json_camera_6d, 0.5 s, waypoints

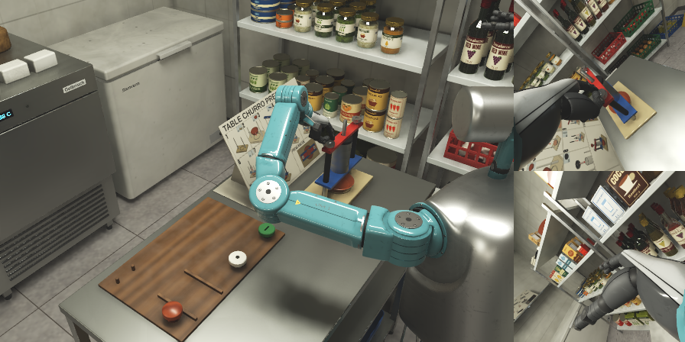R 653 -420 1326, -81 -37 46, 58 -46 67, 96, tips 15 -12 123, 21 106 124, 4 106 125. L 169 -68 1380, 0 81 59, -66 45 -61, 0, tips 33 -78 95, 28 -118 118, 6 -41 64. Base. Camera 991, 0 -81 -59
{"right": {"position": [0.653, -0.420, 1.326], "rotation": [0.034, -0.807, -0.590, 0.584, -0.463, 0.667], "gripper": 0.096, "thumb": [0.015, -0.012, 0.123], "index": [0.021, 0.106, 0.124], "middle": [0.004, 0.106, 0.125]}, "left": {"position": [0.169, -0.068, 1.380], "rotation": [0.755, 0.388, -0.529, -0.656, 0.447, -0.608], "gripper": 0.000, "thumb": [0.033, -0.078, 0.095], "index": [0.028, -0.118, 0.118], "middle": [0.006, -0.041, 0.064]}, "base": [0.000, 0.000, 0.000]}

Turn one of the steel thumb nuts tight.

{"right": {"position": [0.653, -0.420, 1.325], "rotation": [0.033, -0.807, -0.590, 0.584, -0.463, 0.666], "gripper": 0.096, "thumb": [0.015, -0.012, 0.123], "index": [0.021, 0.106, 0.124], "middle": [0.004, 0.106, 0.125]}, "left": {"position": [0.177, -0.062, 1.372], "rotation": [0.750, 0.390, -0.535, -0.662, 0.445, -0.603], "gripper": 0.000, "thumb": [0.033, -0.079, 0.094], "index": [0.034, -0.114, 0.119], "middle": [0.006, -0.041, 0.064]}, "base": [0.000, 0.000, 0.000]}
